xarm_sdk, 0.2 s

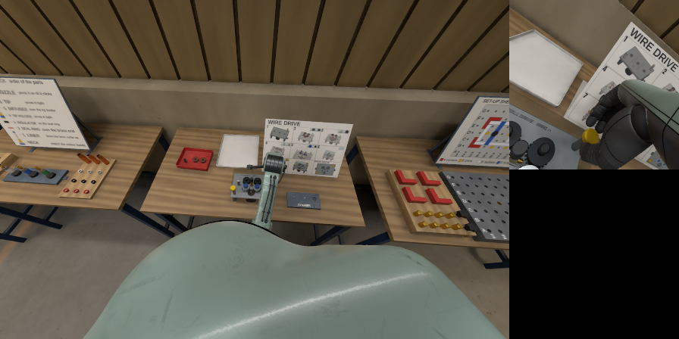R 502 -317 144, 0 0 -100, 80 -60 0, 28, tips 21 34 148, 30 81 150, 8 81 150, -14 49 79. Base. Head -26 56. Camera 93 -31 889, 50 -25 -83, -44 -90 0
arm.set_servo_cartesian([502.3, -316.7, 143.9, 179.9, 0.0, 53.3])
arm.set_gripper_position(204)
arm.move_thumb(21.2, 33.7, 148.1)
arm.move_index(30.4, 80.5, 149.6)
arm.move_middle(8.3, 80.5, 149.6)
arm.move_ring(-13.7, 48.7, 79.3)
base.move(0.0, 0.0, 0.0)
head.move(-26.2, 56.1)

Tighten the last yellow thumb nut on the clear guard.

arm.set_servo_cartesian([502.0, -317.8, 144.1, 179.9, 0.0, 63.6])
arm.set_gripper_position(227)
arm.move_thumb(19.1, 30.7, 148.9)
arm.move_index(30.7, 79.8, 149.7)
arm.move_middle(8.4, 80.2, 149.6)
arm.move_ring(-13.7, 48.7, 78.9)
base.move(-0.2, 0.0, 0.0)
head.move(-26.0, 56.1)
